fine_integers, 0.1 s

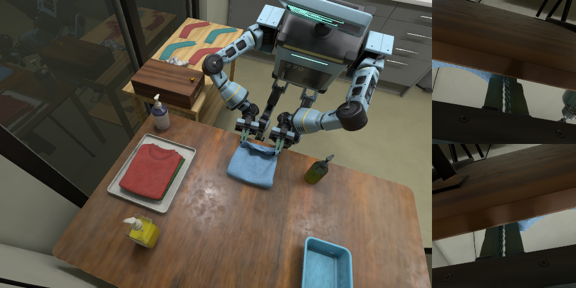R 590 -139 39, 98 18 5, -18 98 -1, 5. L 566 24 38, 100 7 5, -7 100 0, 5. Base. Camera 1197 -29 871, -53 -22 -82, -43 90 4
58972,-13933,3882,-1454,15183,1323,484,56579,2406,3791,-491,15204,537,517,0,0,0

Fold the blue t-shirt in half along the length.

58934,-14129,3892,-1437,15267,1344,1584,56518,2622,3801,-476,15289,552,1617,-6,7,0
